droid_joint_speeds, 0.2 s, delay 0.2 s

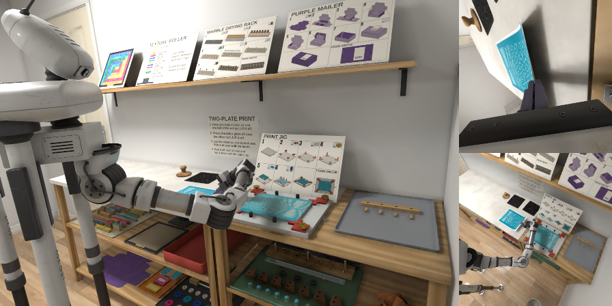R joints 15 68 -80 85 115 -78 20, 625 383 833, -54 55 -64, 45 -45 -77, 1. Torso joints 590. Base. Camera 465 -879 1326, 18 96 -23, 98 -20 -7

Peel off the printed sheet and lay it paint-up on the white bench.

[0.00, 0.00, 0.00, 0.00, 0.00, 0.00, 0.00, 1.00, 0.000, 0.000, 0.000, 0.00]
